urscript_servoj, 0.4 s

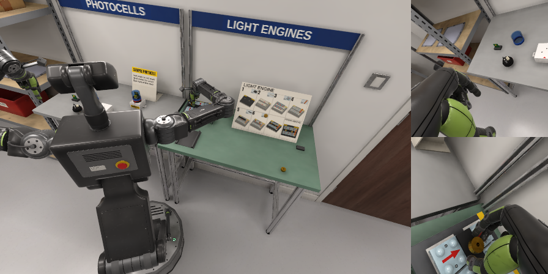R joints 89 72 -96 89 78 -47 20, 546 -430 84, -1 -1 -100, 100 5 -1, 30, tips 15 24 124, 24 69 125, 7 69 125, -10 40 66, -21 39 59. L joints 144 74 -104 123 89 -98 63, 380 331 334, -1 0 -100, -95 -32 1, 36, tips 15 -12 124, 15 -82 125, 6 -43 74, -10 -40 66, -22 -39 59. Torso joints 426. Base. Camera -562 -219 870, 68 -20 -70, -23 -97 5
servoj([1.5448, 1.2501, -1.6770, 1.5480, 1.3544, -0.8276, 0.3408]) # right
rq_move(175) # right
set_thumb([0.015, 0.024, 0.124]) # right
set_index([0.024, 0.069, 0.125]) # right
set_middle([0.007, 0.069, 0.125]) # right
set_ring([-0.010, 0.040, 0.066]) # right
set_little([-0.021, 0.039, 0.059]) # right
servoj([2.5075, 1.2941, -1.8206, 2.1489, 1.5488, -1.7151, 1.0983]) # left
rq_move(160) # left
set_thumb([0.015, -0.012, 0.124]) # left
set_index([0.015, -0.082, 0.125]) # left
set_middle([0.006, -0.043, 0.074]) # left
set_ring([-0.010, -0.040, 0.066]) # left
set_little([-0.022, -0.039, 0.059]) # left
set_torso([0.426])
set_base([0.000, 0.000, 0.0000])

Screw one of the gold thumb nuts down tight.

servoj([1.4465, 1.1734, -1.5349, 1.2395, 1.9594, -0.9600, -0.7237]) # right
rq_move(176) # right
set_thumb([0.015, 0.025, 0.124]) # right
set_little([-0.021, 0.039, 0.060]) # right
rq_move(159) # left
set_index([0.015, -0.081, 0.125]) # left
set_middle([0.006, -0.044, 0.074]) # left
set_little([-0.021, -0.039, 0.060]) # left
set_base([0.000, 0.000, 0.0003])
